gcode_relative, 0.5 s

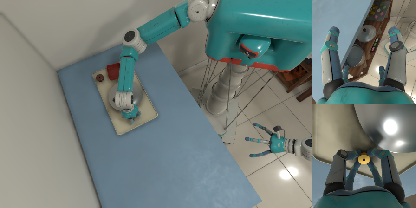R 443 -510 16, 0 0 -100, -42 91 0, 24, tips 0 -19 122, 19 0 122, 0 19 123, -19 0 123. L 438 94 67, -14 -78 -61, -95 -7 31, 126, tips 0 73 123, 73 0 123, 0 -73 123, -73 0 123. Base. Camera 749 -242 965, -39 -16 -91, -25 97 -6

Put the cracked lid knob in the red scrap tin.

T1 G91 G1 X-14.2 Y-8.4 Z62.1 A-2.8 B-3.3 C-7.9 S75.4
T1 M100 (thumb) 0.0 -25.2 1.3
T1 M100 (index) 24.1 0.0 1.4
T1 M100 (middle) 0.0 25.0 0.2
T1 M100 (ring) -25.4 0.0 0.3
